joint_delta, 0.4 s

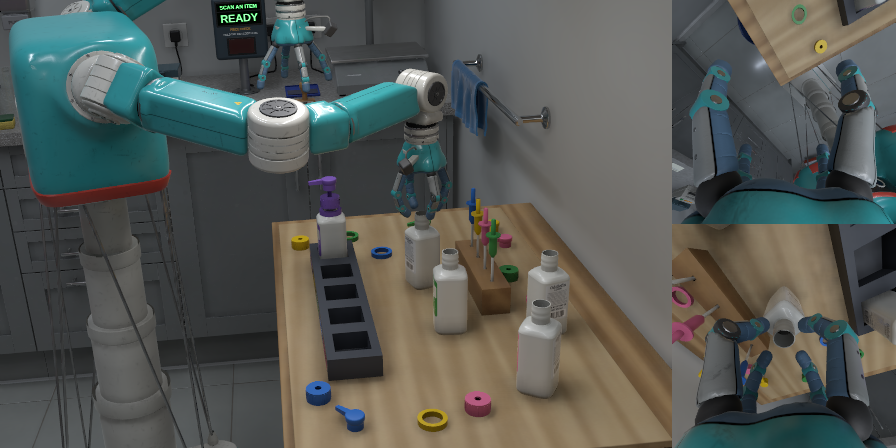R joints 56 62 -46 76 -101 94 109, 525 -428 163, 0 0 -100, -4 100 0, 46, tips 0 -30 123, 29 0 123, 0 29 123, -29 0 123. L joints 121 20 -93 75 -55 81 -17, 416 -55 334, 0 0 -100, 0 -100 0, 126, tips 0 73 123, 73 0 123, 0 -73 123, -73 0 123. Torso joints 533. Base. Camera -89 -1730 730, 30 87 -38, 94 -34 -5

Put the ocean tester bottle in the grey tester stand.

R485493495497492481499477t500511500i488500500m500488500r512500500
